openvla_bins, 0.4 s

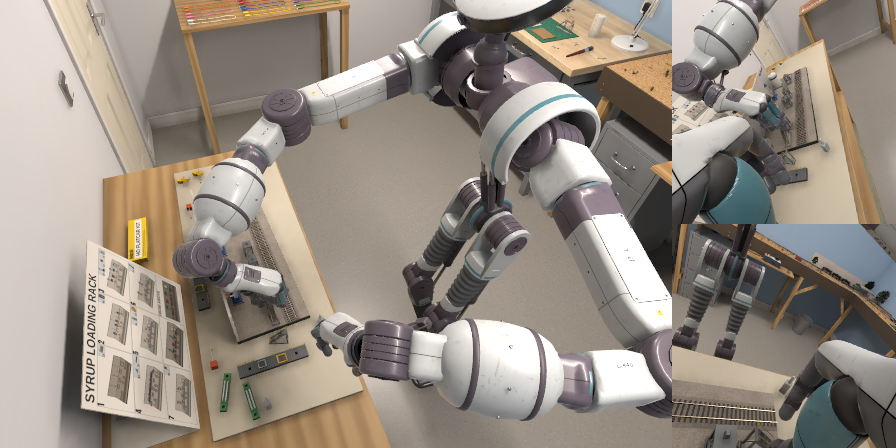R -168 200 1150, 7 64 76, 100 -1 -8, 12, tips 21 35 153, 23 81 155, 9 54 93. L 18 275 939, 1 68 74, 68 53 -50, 51, tips 22 -22 153, 30 -93 155, 6 -94 155. Base. Camera 1958, -1 -68 -74

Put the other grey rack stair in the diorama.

130 131 115 141 192 194 25 128 128 128 128 128 128 128 128 128 128 128 128 128 128 128 109 128 128 128 128 128 128 128 128 128 128 128 128
